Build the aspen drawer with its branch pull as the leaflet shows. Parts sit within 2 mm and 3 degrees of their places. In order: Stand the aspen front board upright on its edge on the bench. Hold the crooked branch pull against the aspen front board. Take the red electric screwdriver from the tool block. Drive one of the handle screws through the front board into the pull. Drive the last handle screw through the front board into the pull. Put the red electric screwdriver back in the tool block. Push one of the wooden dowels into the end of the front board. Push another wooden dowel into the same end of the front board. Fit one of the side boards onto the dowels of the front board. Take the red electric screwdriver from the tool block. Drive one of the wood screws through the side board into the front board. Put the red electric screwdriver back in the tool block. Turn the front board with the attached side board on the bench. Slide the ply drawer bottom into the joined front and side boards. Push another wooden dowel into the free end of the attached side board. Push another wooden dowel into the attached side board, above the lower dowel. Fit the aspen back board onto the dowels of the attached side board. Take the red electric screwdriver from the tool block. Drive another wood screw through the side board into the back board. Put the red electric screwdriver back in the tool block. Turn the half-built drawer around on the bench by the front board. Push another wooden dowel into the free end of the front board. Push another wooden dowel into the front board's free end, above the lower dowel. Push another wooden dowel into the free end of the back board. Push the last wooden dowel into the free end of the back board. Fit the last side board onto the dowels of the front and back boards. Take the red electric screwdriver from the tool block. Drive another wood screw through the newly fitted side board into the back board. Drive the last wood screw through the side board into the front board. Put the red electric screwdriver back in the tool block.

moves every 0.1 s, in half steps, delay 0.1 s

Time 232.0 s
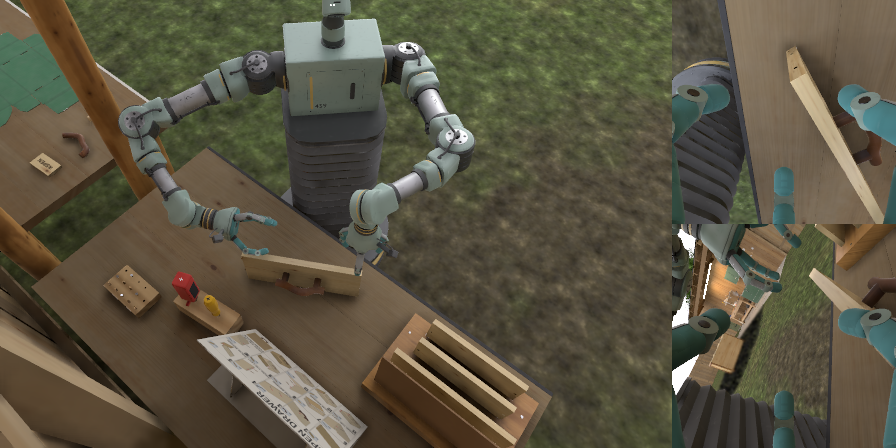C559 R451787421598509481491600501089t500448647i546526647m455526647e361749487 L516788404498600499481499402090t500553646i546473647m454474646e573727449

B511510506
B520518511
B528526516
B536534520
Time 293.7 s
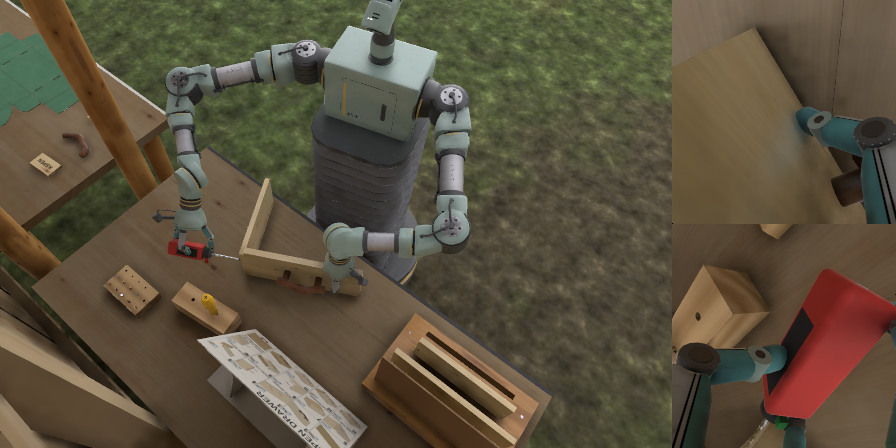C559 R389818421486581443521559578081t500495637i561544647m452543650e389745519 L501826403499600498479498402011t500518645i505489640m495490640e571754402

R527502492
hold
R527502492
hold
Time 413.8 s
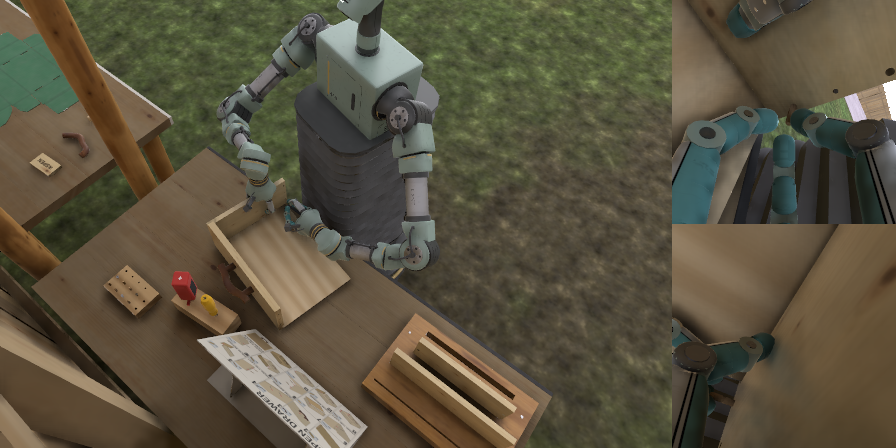C559 R441829470501600499438501578008t500484645i504509640m495509641e416787534 L462832473441524577485403519013t500514646i512493646m487493646e557787406

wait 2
L500500500
L501500498
L504500495
L506500492
L506500492
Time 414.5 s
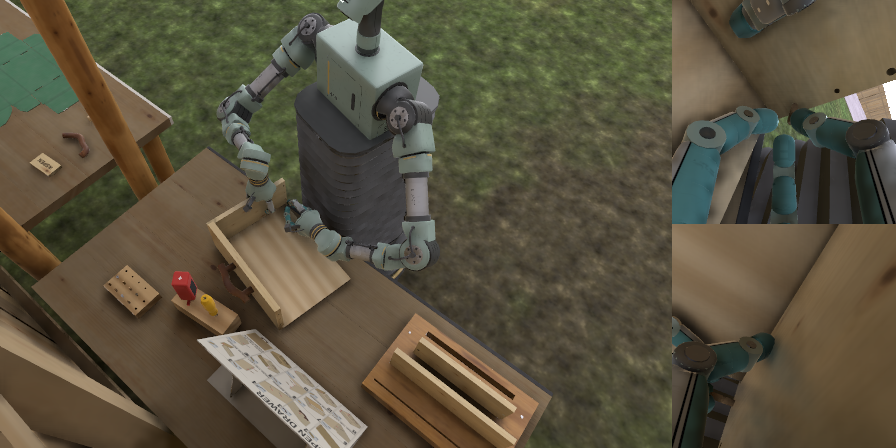C559 R441829470501600499438501578008t500484645i504509640m495509641e416787534 L463832472441524577485403519013t500515647i512493646m487493646e557787406

L506498492
hold
hold
hold
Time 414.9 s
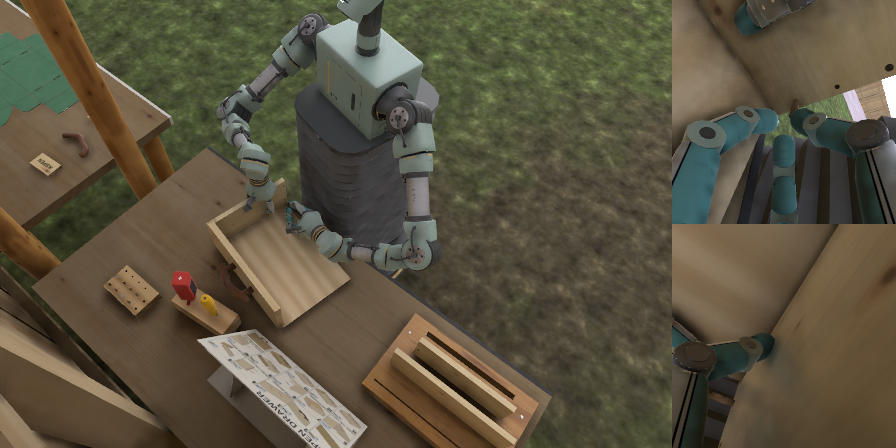C559 R441829470501600499438501578008t500484645i504509640m495509641e416787534 L464832471441524577485403519013t500515647i512493646m487493646e558786406

hold
Lt500490498i492505498m509505498
Lt500477489i481511486m520511486
Lt500478489
hold
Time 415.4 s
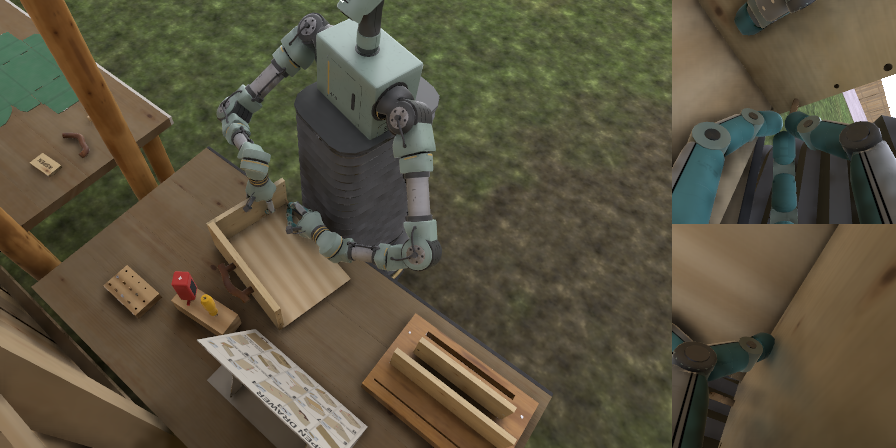C559 R441829470501600499438501578008t500484645i504509640m495509641e416787534 L464832471441524577485403519000t500507645i507496645m493496644e558786406

hold
Li487509489
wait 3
L496500505
L492500511
L486500519
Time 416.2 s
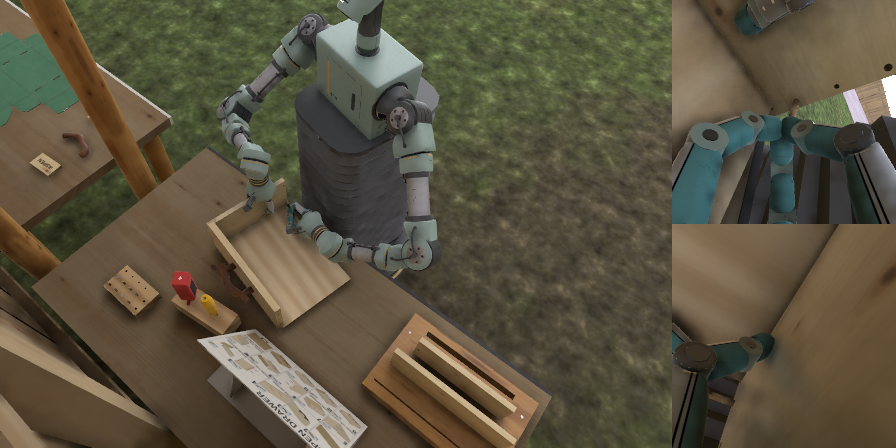C559 R441829470501600499438501578008t500484645i504509640m495509641e416787534 L464832471441524577485403519000t500504643i506495643m494495643e558786406

L482498521
L480498525
L480498527t500488492i483513485
L480498527i479516479
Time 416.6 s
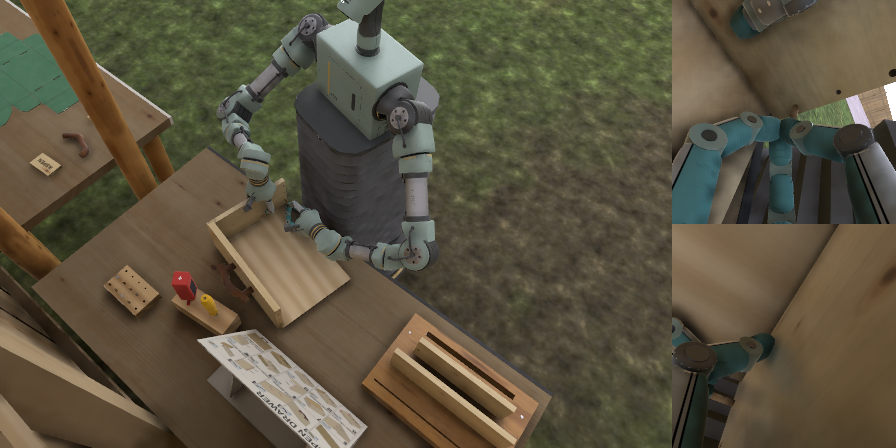C559 R441829470500600499438501578008t500484645i504509640m495509641e416787534 L462832473441525577485403519000t500502642i506494643m494493643e556787406

L482498524
L484498523i479517480
L482498524
Ri467474458 L482498524
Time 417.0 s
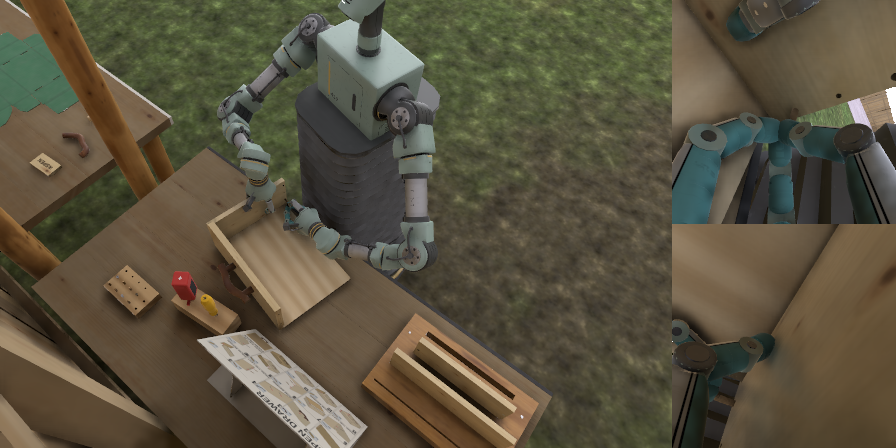C559 R441829470501600499438502578008t500485645i504509640m495509641e416788535 L461832474441525577485403520000t500501641i505493642m494493642e555788406

hold
L484498523
L484498523
L482498524
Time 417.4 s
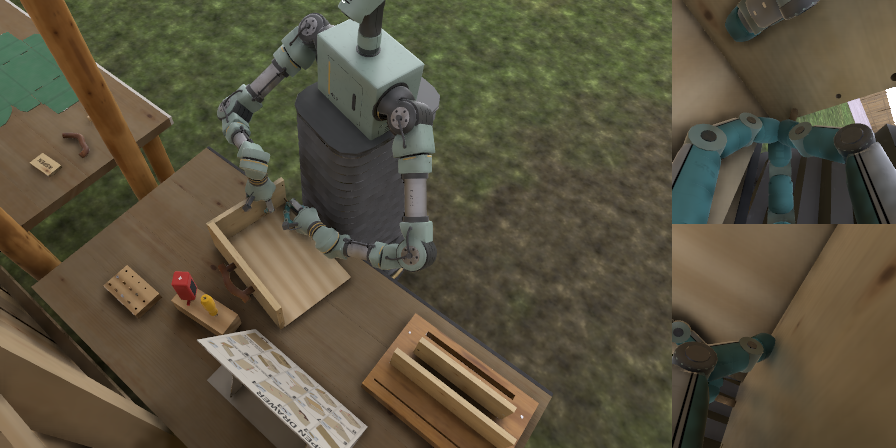C559 R440829470501600498438502578008t500485645i504509640m495509641e416788535 L461832474441525577485403520000t500501641i505493642m494493642e554788406

hold
Lt500484489
hold
L484500525i479517480
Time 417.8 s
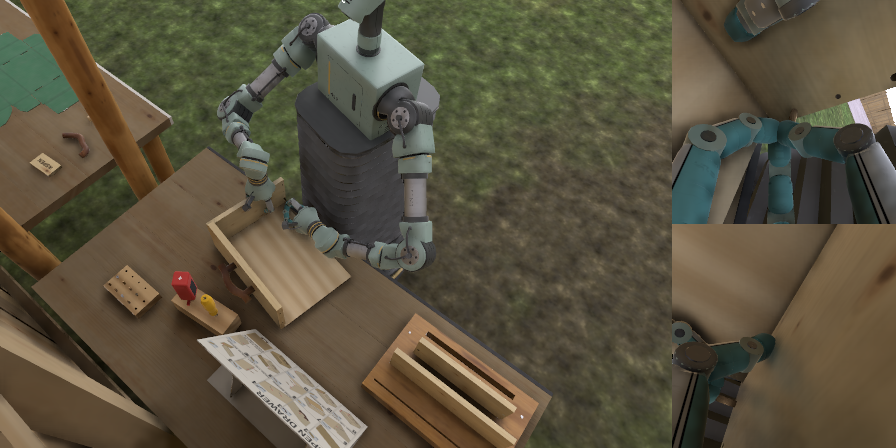C559 R440829470501600498438502578008t500485645i504509640m495510641e416788535 L460832475441525577485403520000t500501640i505493642m494492642e554788406

hold
Lt500485490
L485498524
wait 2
L497498508t500489493i484513486m510509493
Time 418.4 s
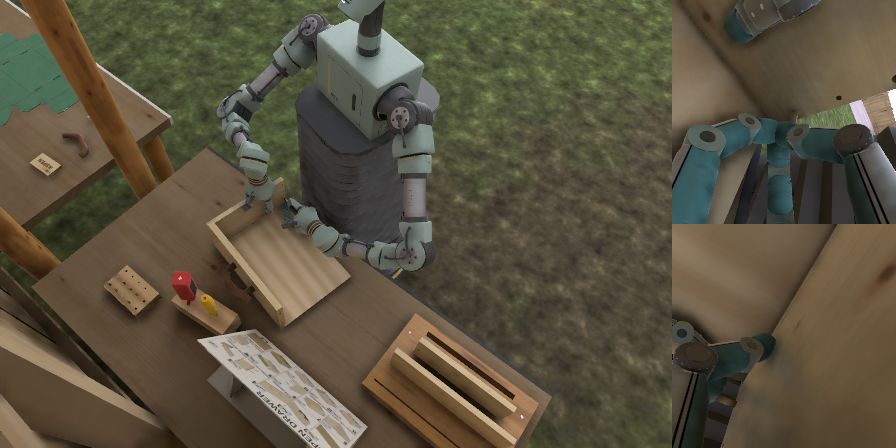C559 R440829470501600498438502578008t500485645i504510640m495510641e416788535 L460832475441525576484403520000t500499639i505492642m494491642e554788406

L497498510t500497498i495504496m503503498
L503498502504502501500t500503500i501498501m499499501
L512496494t500503499i502498500m500499500
L520496482m501501500
L527498473504502501500t500502500
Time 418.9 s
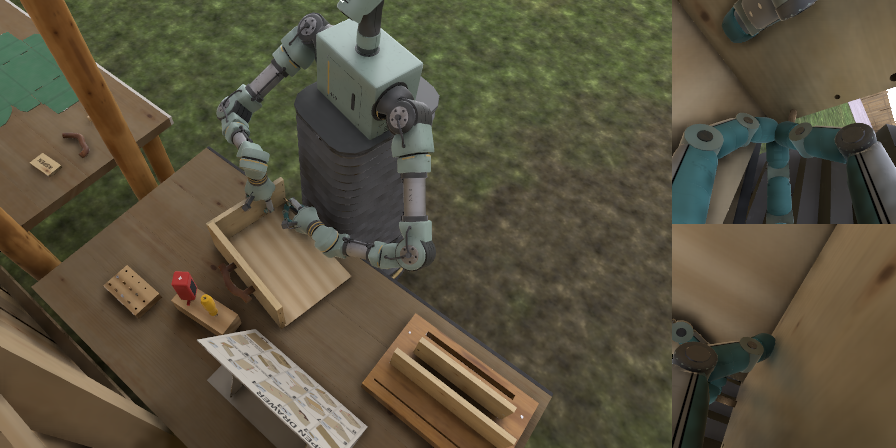C559 R440829470501600498438502578008t500485645i504509640m495509641e416788535 L460832475441525577485403520001t500501639i507491643m492490643e554788407

L527498470
L520498475i499500500m502501499
L512498484t500499500i498500500
Li497501500
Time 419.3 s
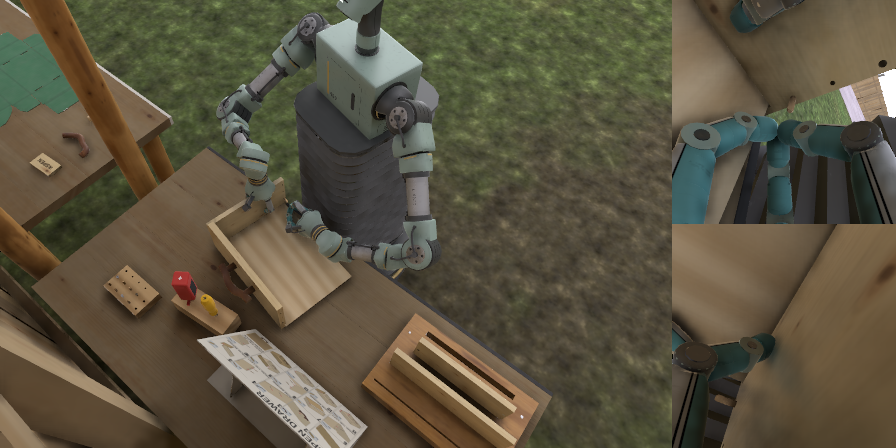C559 R440829470501600498438502578008t500485645i504509640m495509641e416787535 L464831471442523578485403518002t500503639i508490642m493491643e558787406

hold
L501498498t500499500i497501499
Li498500499m502501499
Lt500498500
hold
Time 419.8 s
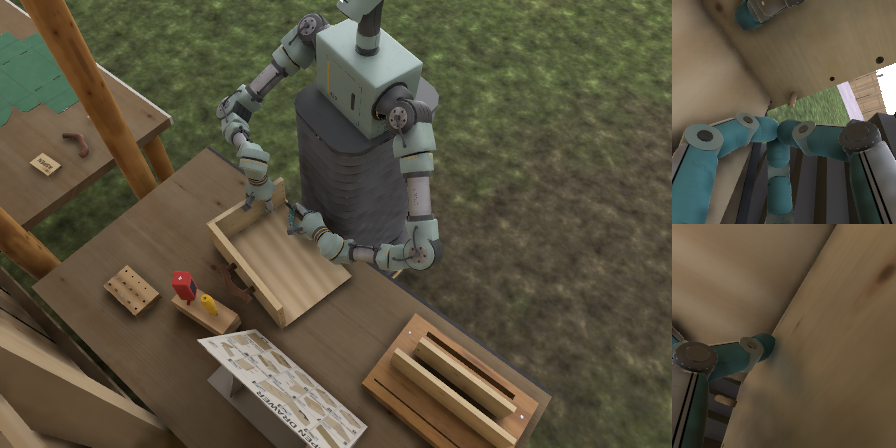C559 R440829470501600498438502578008t500485645i504509640m495509641e416787535 L465831470442523578485403518001t500503640i507491643m493491643e560787406

hold
R503524502 L506494492
R503520502 L512488487m503502499
R502512504502500501500 L512488487t500502501i499500500m502502500
R500506503 Lt500508504i502501502m498502502
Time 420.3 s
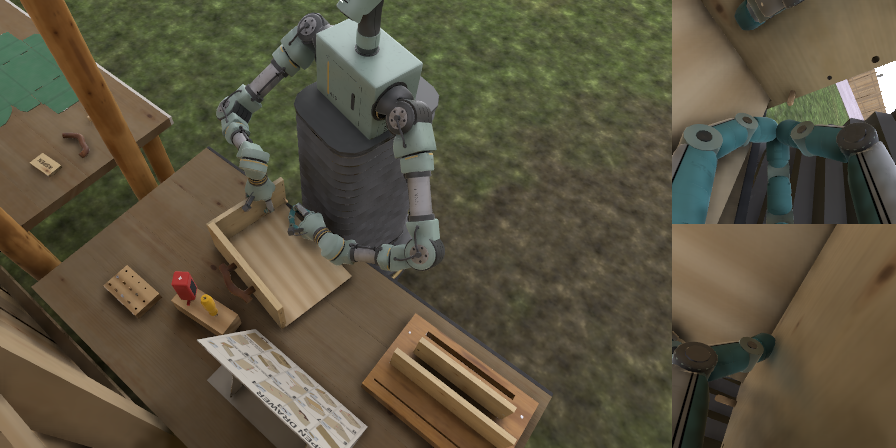C559 R440829470501600498438502578008t500485645i504509640m495509641e416787535 L466830469442523578485403518001t500502640i507490643m493490643e560786406

R500502503500500500500 Lt500510505i504500503m496501502
R499498502 Lt500510505i505501503m495501502
Lt500507503
Li503501501m497500501
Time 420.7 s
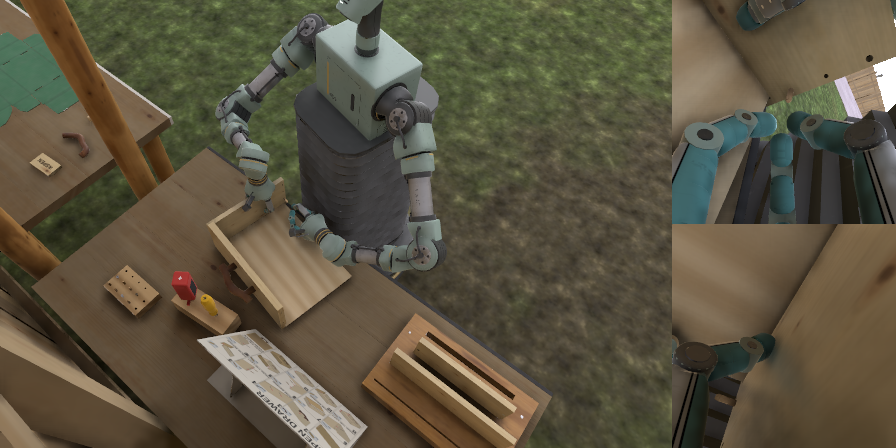C559 R440829470501600498437502578008t500485645i504509640m495509641e415787535 L466830468442523578485403518011t500512646i511491646m489492646e562785405

R499498502499500502500 Lm498500501
Lt500501500
Lt500501500
Ri467474457 Lm499500500
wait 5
Rt500523486i480484482m521484482 L503482500
Rt500501500i499500500m501500500 L506464495
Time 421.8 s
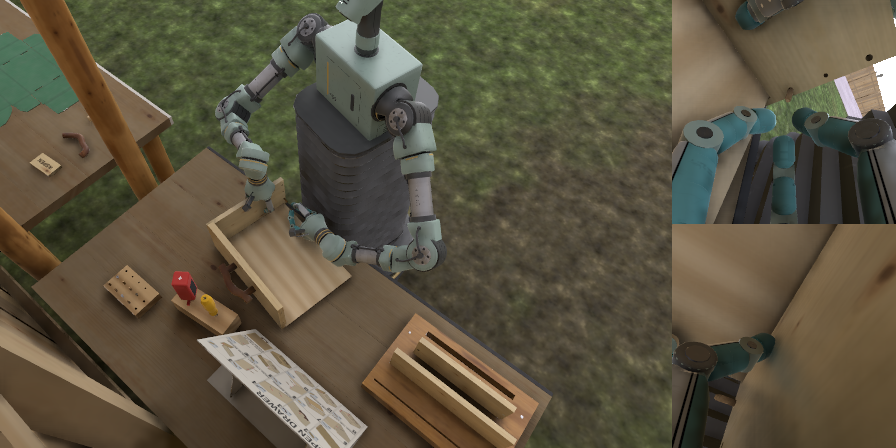C559 R440829470501600498437502577008t500485645i504509641m495509641e415787535 L466830468442523578485403518016t500516646i513492646m486492647e562785405

R500496503t500498500i501501500m499501500 L513432485
R500492503t500497500i502501500m498501500 L518404479
R500480503t500497499i502501499m498501499 L523380472
R502464504t500492500i509503502m491503502 L524368470
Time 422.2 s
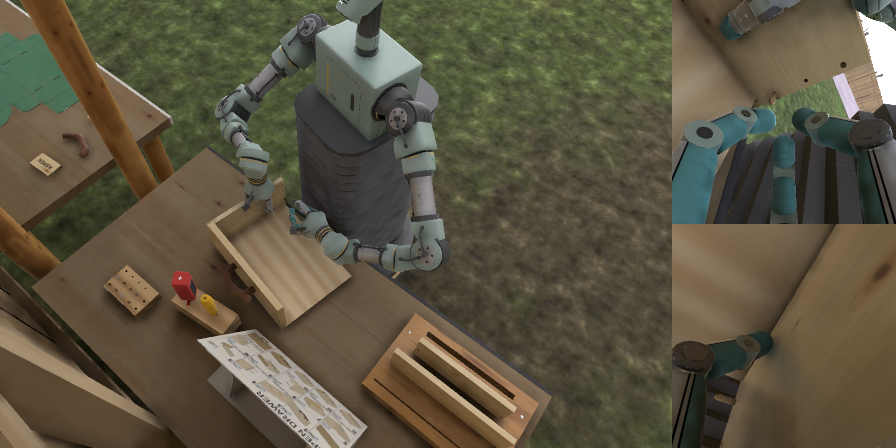C559 R440829470500600498437502578014t500481646i507511642m493511642e415787535 L468823466442523578485403518016t500516646i513492646m486492647e564780403

R502436504t500483501i519508504m481508504 L527362470e537406470
R502412504t500476501i528511504m472511504 L527360470
R499386504t500473501i530513503m470513503 L527362470
R499368504i523510502m478510501e456382473 L526370472
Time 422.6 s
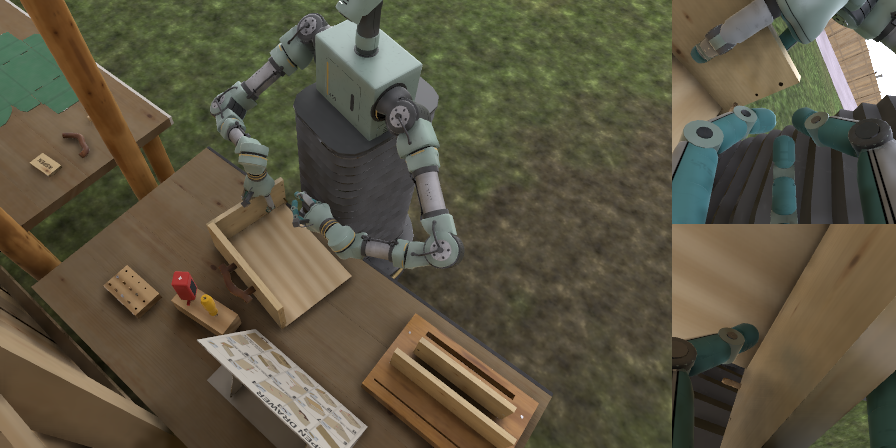C559 R440822470500600498437502578044t500466646i522517645m477517645e412780533 L471803461441523578485403518016t500516646i513492646m486492647e570766398

R501360506t500490500m487506500e460374473 L522390476
R501362506e468376476 L517416483
R501380506m497501500e477390481 L511446491
R501406506e485414487
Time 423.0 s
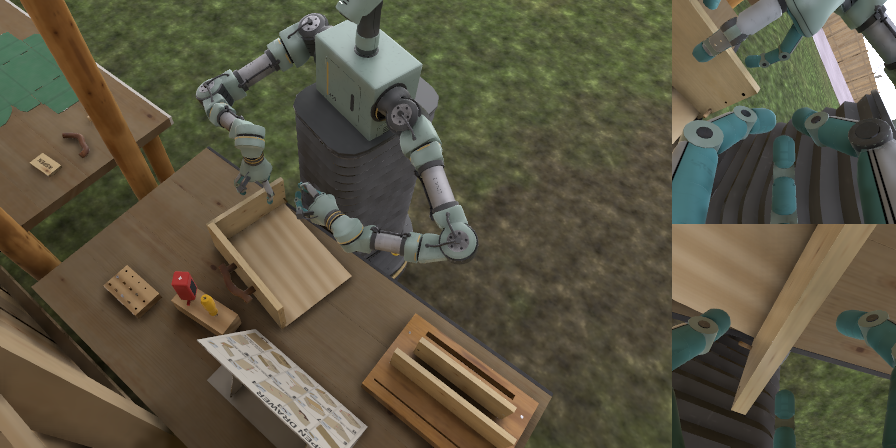C559 R440803471500600498437502578088t500447647i544526647m456526646e405762530 L475786457442523578485403518016t500516646i513492646m486492647e576755397

R502440504i501500500 L502486501
hold
R500486503
hold
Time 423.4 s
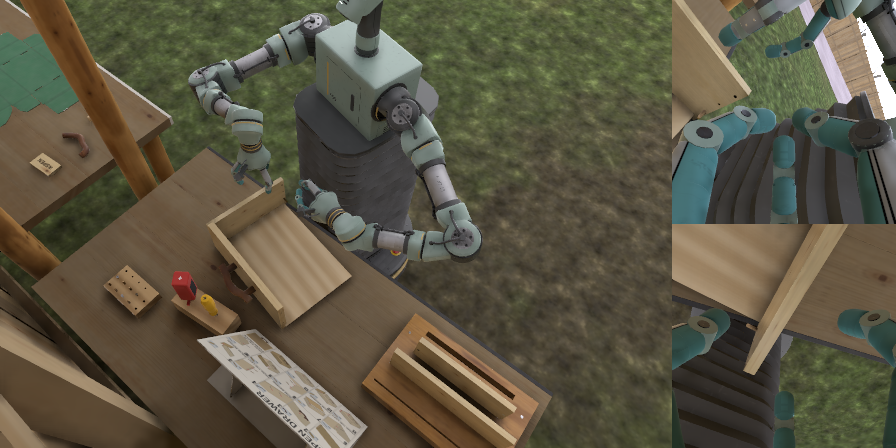C559 R440791471500600498437502578089t500447647i545526647m455527647e403751528 L475782456442523578485403518016t500516646i513492646m486492647e577754397

hold
hold
B501498496
B505492485
B511483468
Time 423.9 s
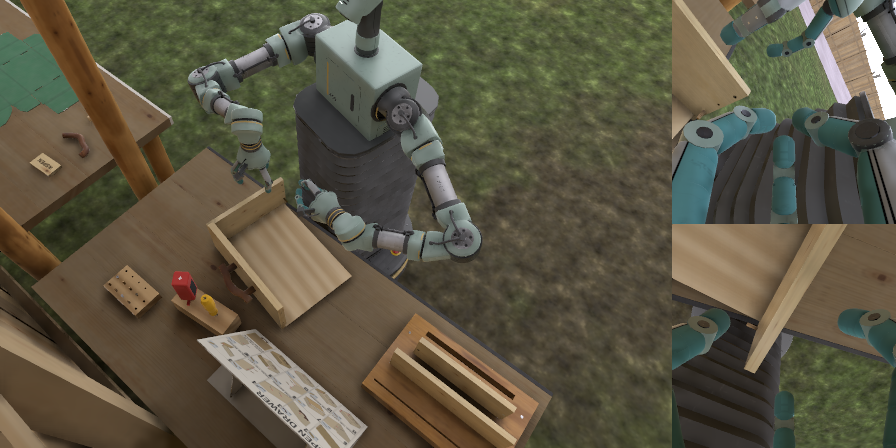C559 R440791471500600498437502578089t500447647i545526647m455527647e403751529 L475782456442523578486403518016t500516646i513492646m486492647e577754397

B516474451
B520467437
B523463428
B524461425
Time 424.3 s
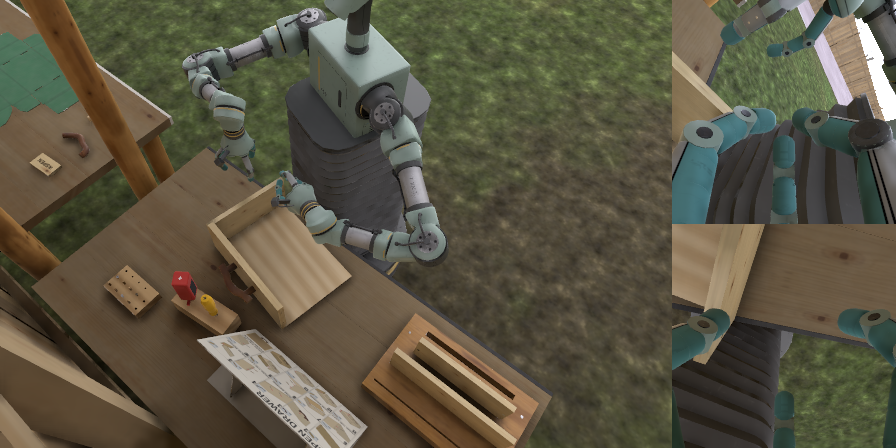C559 R423791485500600498447501585089t500447647i545526647m455527647e393751548 L457782467451523584488403519016t500516646i513492646m486492647e550754395

B523462427
B520465434
B517471444
B513479459
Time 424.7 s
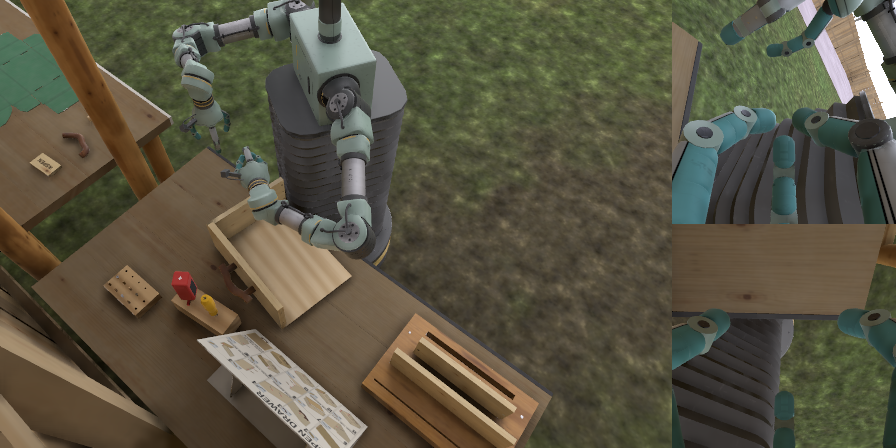C559 R399791514500600498465502594089t500447647i545526647m455527647e383751580 L428782489470523592492403522016t500516646i513492646m486492647e507754400

B508488476
B505495488
B508495485
B516491470
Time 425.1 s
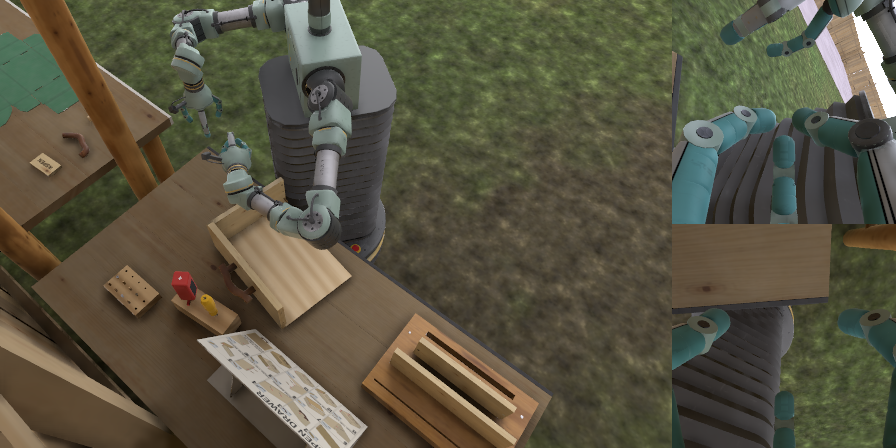C559 R392791528500600498473502596089t500447647i545526647m455527647e381751594 L419782500477523595493403522016t500516646i513492646m486492647e490754405

B524484451
B531479438
B536476429
B538475426
